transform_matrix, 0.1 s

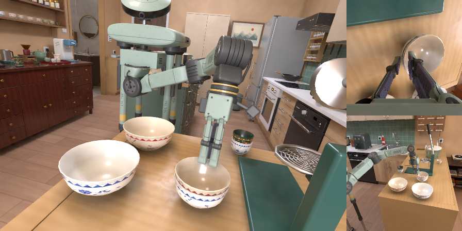R 741 411 962, 24 -4 -97, 96 -17 25, 19. Camera 1152 391 1198, -92 -18 -34, -23 97 10
matrix: 0.171 0.955 0.242 0.741 0.985 -0.167 -0.037 0.411 0.005 0.245 -0.969 0.962; gripper: 0.019

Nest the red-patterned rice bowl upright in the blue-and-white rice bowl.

matrix: 0.170 0.955 0.242 0.741 0.985 -0.167 -0.036 0.411 0.006 0.245 -0.970 0.962; gripper: 0.025
